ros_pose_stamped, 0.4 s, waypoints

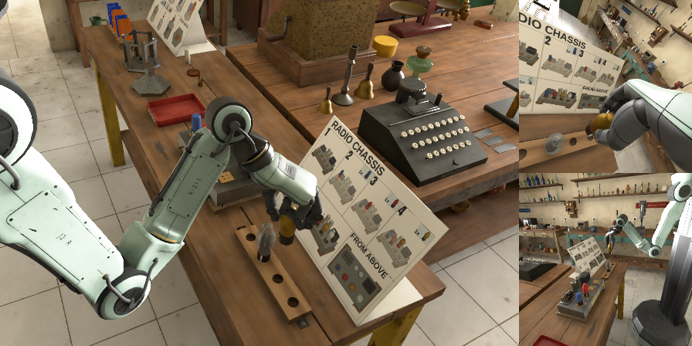R 480 -229 1033, 1 -2 -100, 31 -95 2, 32, tips 20 30 148, 30 82 150, 7 82 150, -13 51 67. Base. Camera -118 -428 1683, 69 32 -65, 47 -88 7
pose: {position: {x: 0.4799, y: -0.2288, z: 1.0333}, orientation: {x: 0.988, y: 0.156, z: 0.004, w: 0.009}}
gripper: {position: 0.0324}
thumb: {thumb_x: 0.0199, thumb_y: 0.0302, thumb_z: 0.1482}
index: {index_x: 0.0303, index_y: 0.0818, index_z: 0.1496}
middle: {middle_x: 0.0074, middle_y: 0.0815, middle_z: 0.1495}
ring: {ring_x: -0.0134, ring_y: 0.0512, ring_z: 0.0671}
base: {forward: 0.0000, left: 0.0000, turn_left: 0.000}

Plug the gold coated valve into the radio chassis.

pose: {position: {x: 0.5433, y: -0.1407, z: 1.0368}, orientation: {x: 0.929, y: 0.371, z: -0.003, w: 0.001}}
gripper: {position: 0.0179}
thumb: {thumb_x: 0.0218, thumb_y: 0.0558, thumb_z: 0.1404}
index: {index_x: 0.0286, index_y: 0.0673, index_z: 0.1457}
middle: {middle_x: 0.0071, middle_y: 0.0685, middle_z: 0.1444}
ring: {ring_x: -0.0134, ring_y: 0.0513, ring_z: 0.0670}
